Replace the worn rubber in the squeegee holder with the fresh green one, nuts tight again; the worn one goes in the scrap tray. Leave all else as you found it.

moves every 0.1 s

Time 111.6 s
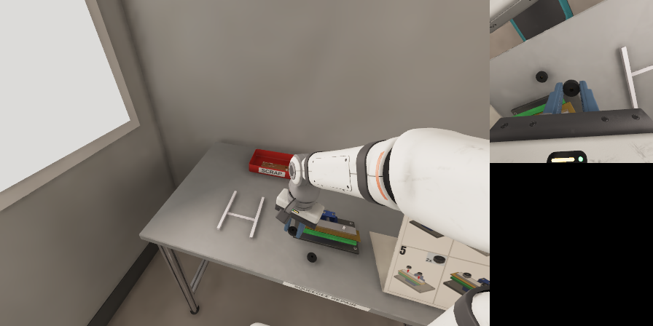C537 R537624336500600500417500555027e545519257

R538476520500484500500
R545491524500485500500
R544500523500487500500
R534507518500490499500
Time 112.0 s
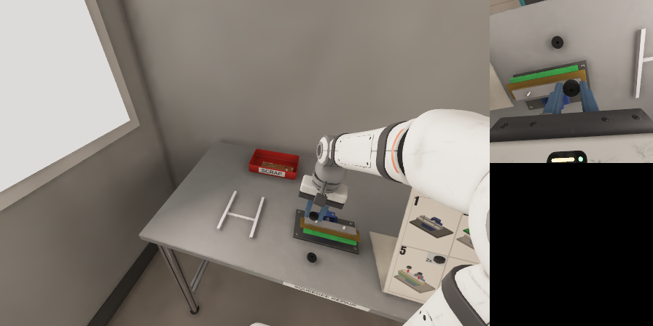C537 R553620344499600500407499537027e546519261

R520513510500494499500
R508513504
hold
hold
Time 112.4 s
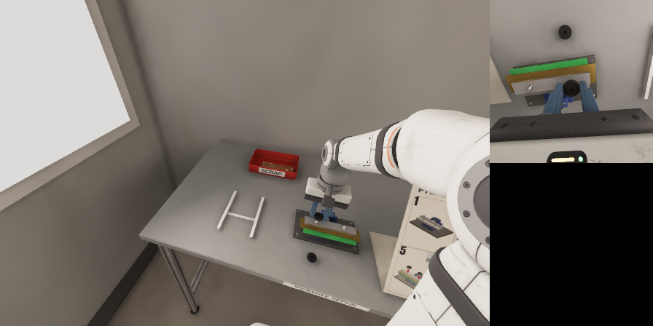C537 R557624346500600500406500534027e547520267

hold
R500502500
R500504500
R500505500
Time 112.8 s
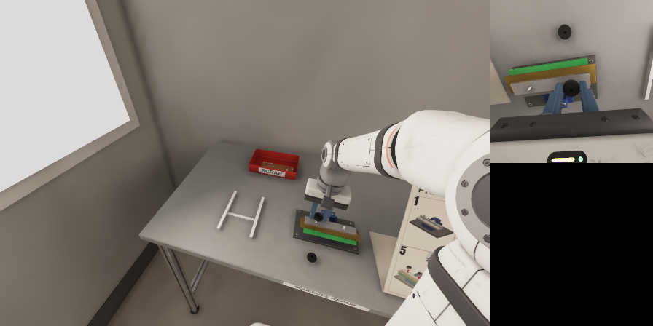C537 R557625346500600500406500534027e547520267

R500506500
R500506500
R500506500
R500504500
